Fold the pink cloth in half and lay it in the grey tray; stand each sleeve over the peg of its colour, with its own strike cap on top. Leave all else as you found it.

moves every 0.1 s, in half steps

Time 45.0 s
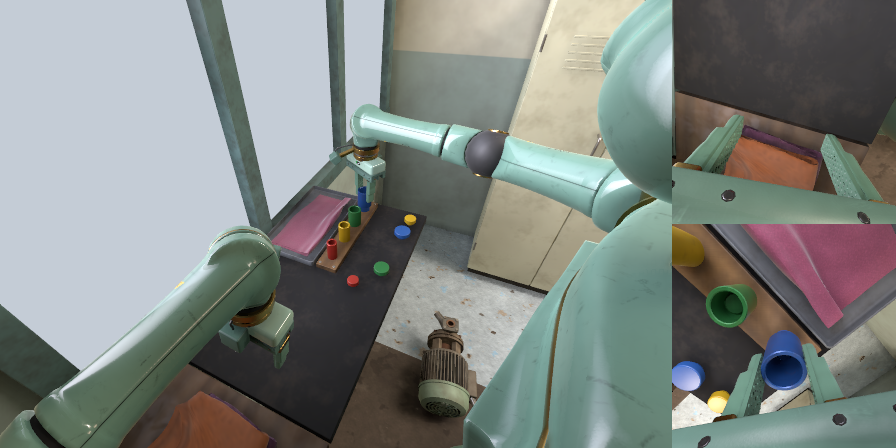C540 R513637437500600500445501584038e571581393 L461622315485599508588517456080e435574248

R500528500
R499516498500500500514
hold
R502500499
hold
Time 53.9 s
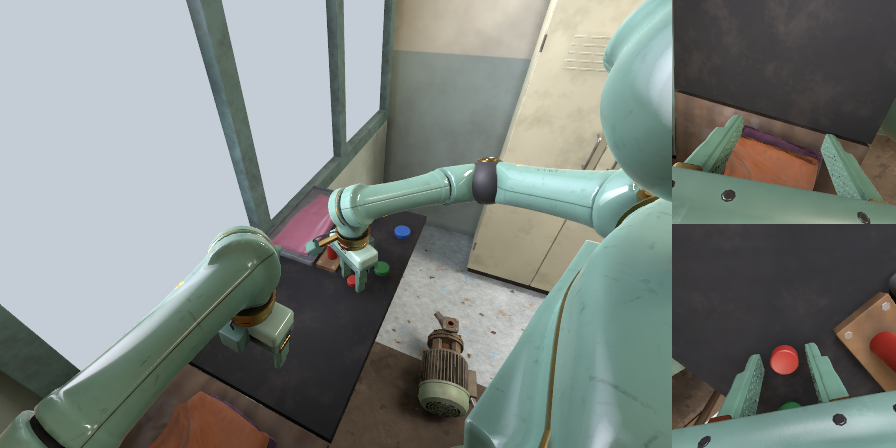C540 R502649370500600500445500584044e572594389 L461622315485599508588517456080e435574247

hold
hold
hold
R499496498
R501484498
R502466499
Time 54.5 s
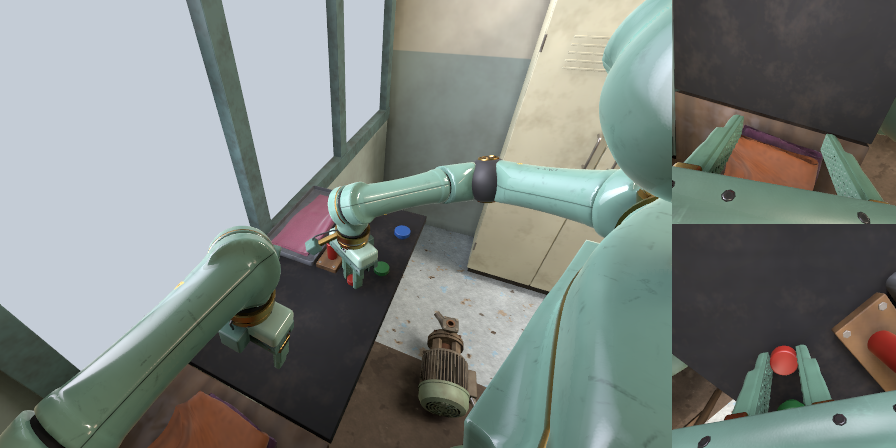C540 R502648369500600500445500584026e572593389 L461622315485599508588517456080e435574247

R499442504
R493426512
R480428533
R466444555
R457468570
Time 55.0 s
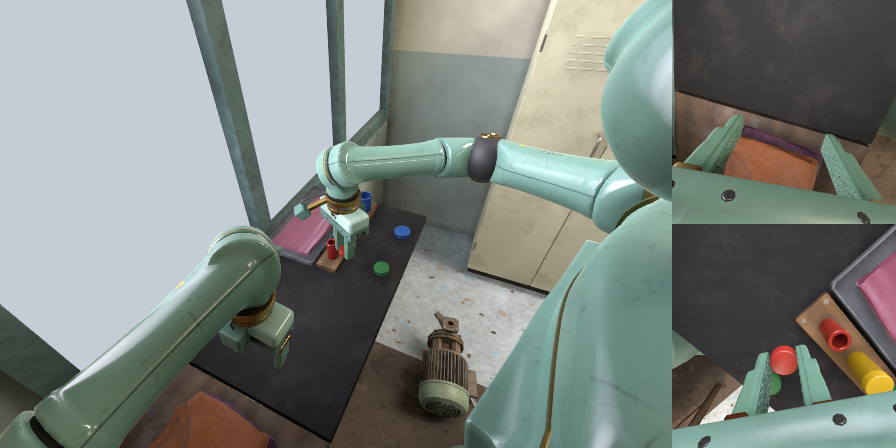C540 R498631377501600499445501584026e568582391 L461622315485599508588517456080e435574247

R457486570501500502500
R466494557
R477498538
R488500518
hold
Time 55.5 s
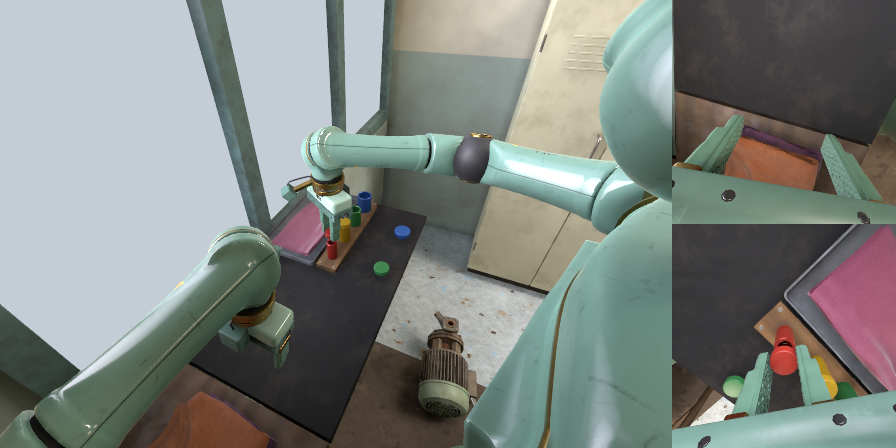C540 R490630390500600499445500584026e562581388 L461622315485599508588517456080e435574248

hold
R502500499
R502502499
R502516499
R502528501
